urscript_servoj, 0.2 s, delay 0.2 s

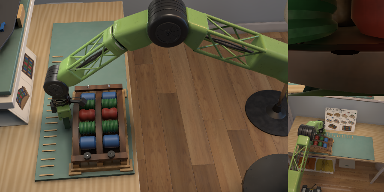R joints -7 63 68 0 50 -16, 1065 124 795, -1 -1 -100, -40 92 0, 38. Torso joints 648. Base. Camera 646 1050 2001, 8 -68 -73, -99 -13 1
servoj([-0.1236, 1.0971, 1.1844, -0.0061, 0.8666, -0.2820])
rq_move(161)
set_torso([0.648])
set_base([0.000, 0.000, 0.0000])

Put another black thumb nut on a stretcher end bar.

rq_move(217)
set_base([0.000, 0.000, -0.0001])
